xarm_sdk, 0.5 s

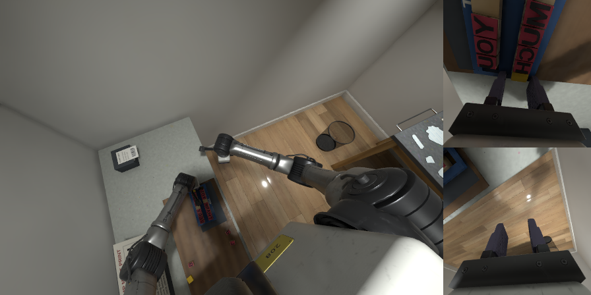R 399 -209 154, 0 0 -100, 82 -58 0, 40. L 404 10 40, 0 0 -100, 32 95 0, 40. Base. Head -40 69. Camera 203 -36 965, 28 -23 -93, -64 -77 0
right.set_servo_cartesian([398.8, -209.3, 154.0, -179.8, 0.0, 54.7])
right.set_gripper_position(359)
left.set_servo_cartesian([403.9, 9.7, 39.6, -180.0, -0.2, 161.1])
left.set_gripper_position(366)
base.move(0.0, 0.0, 0.0)
head.move(-39.8, 68.7)

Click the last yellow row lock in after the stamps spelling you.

right.set_servo_cartesian([398.9, -209.4, 154.1, -179.8, 0.0, 54.7])
left.set_servo_cartesian([402.5, 11.2, 69.1, -180.0, -0.2, 161.6])
base.move(0.1, 0.0, 0.0)
